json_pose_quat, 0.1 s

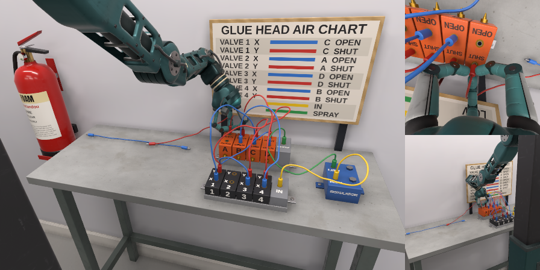R 599 -90 97, 11 -9 -99, 26 96 -6, 11, tips 0 -14 137, 13 7 137, -10 6 137. Base. Camera -189 -326 534, 80 35 -48, 37 -93 -5
{"arm": {"position": [0.599, -0.090, 0.097], "rotation": [0.060, 0.130, 0.989, -0.039], "gripper": 0.011, "thumb": [0.000, -0.014, 0.137], "index": [0.013, 0.007, 0.137], "middle": [-0.010, 0.006, 0.137]}, "base": [0.000, 0.000, 0.000]}

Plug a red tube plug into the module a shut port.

{"arm": {"position": [0.600, -0.091, 0.096], "gripper": 0.000, "thumb": [0.000, -0.004, 0.130], "index": [-0.001, -0.001, 0.127], "middle": [0.002, -0.001, 0.127]}}
